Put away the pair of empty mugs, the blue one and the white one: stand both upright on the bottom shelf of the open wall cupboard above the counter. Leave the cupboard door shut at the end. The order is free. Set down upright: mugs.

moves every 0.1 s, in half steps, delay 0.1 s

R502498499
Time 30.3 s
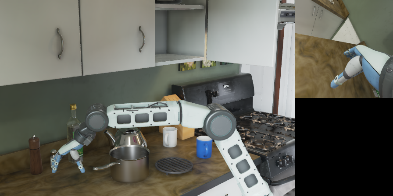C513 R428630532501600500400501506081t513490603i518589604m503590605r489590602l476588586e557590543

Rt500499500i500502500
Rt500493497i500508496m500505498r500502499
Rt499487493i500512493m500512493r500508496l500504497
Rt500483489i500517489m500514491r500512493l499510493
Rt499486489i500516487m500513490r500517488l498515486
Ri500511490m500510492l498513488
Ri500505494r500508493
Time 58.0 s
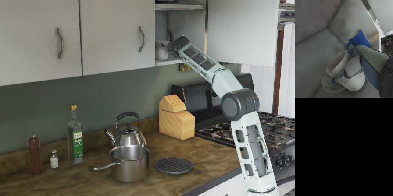C513 R514535700422512562562500578072t513497605i517582606m503581605r489581603l477577591e585582574

hold
R504500498t498530500i500488502m500487499r500494500
Rt499510501i500496501m500495500r500498500l501500500
Rt500499500i500501500m500501500r500501500l500501500
Rt500499500i500502500m500503500r500503500l500502499
Rt500499500i500502499m500504500r500504500l500503499
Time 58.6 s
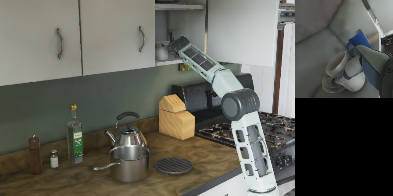C513 R514536700422512562562500578076t513494604i518584606m504581605r490581602l477577591e586582574

Rt500499500i500503499m500504500r500505500l500505498
Rt500490495i499512494m500513496r500513496l499515492
R501496497t498489494i499514492m500512496r500512496l500513493
Rt499491494i500510494
Rt500498499i500503498l500504497
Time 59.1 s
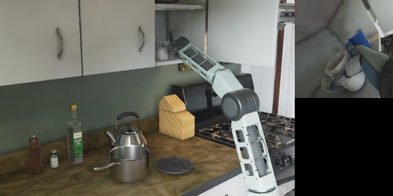C513 R514536700422512562562500578081t513483600i517594602m503594603r489594600l477590584e586582574

Rt501501501r500501499l499503498
hold
Ri501502498
Ri501503498
hold
hold
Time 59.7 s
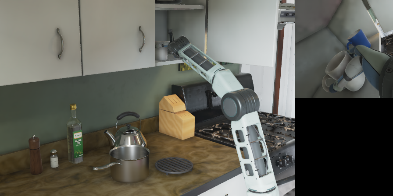C513 R514536700422512562562500578081t513482599i518593602m503597602r489597598l476594581e585582574

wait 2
R505496496
R517496484
R530494471
R544490458
R549490449
R556488441
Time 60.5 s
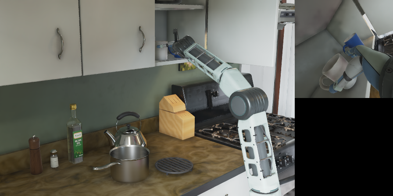C513 R521535693422512562562500578081t513482599i518593602m503597602r489597598l476594581e592580568

R561488437
R564488433
R563490431
R560490435
R552492445
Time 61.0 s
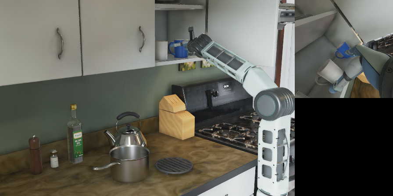C513 R537532676422512562562500578081t513482599i518593602m503597602r489597598l476594581e611577553

R538494458
R526494470
R515496484
hold
hold
